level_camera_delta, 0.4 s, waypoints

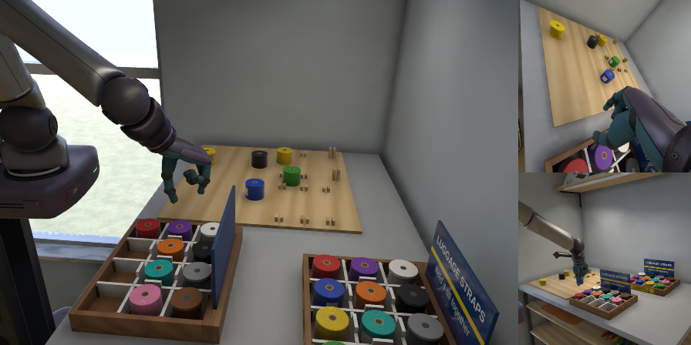R -137 371 719, 0 100 0, 76 0 65, 30, tips 15 16 124, 15 78 126, 7 44 74, -10 41 64, -21 39 59. Base. Camera 455, 1 41 91, 100 -2 0

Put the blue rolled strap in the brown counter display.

R628504625500500500501t500501500i500500500m500500500r500500501l500500499
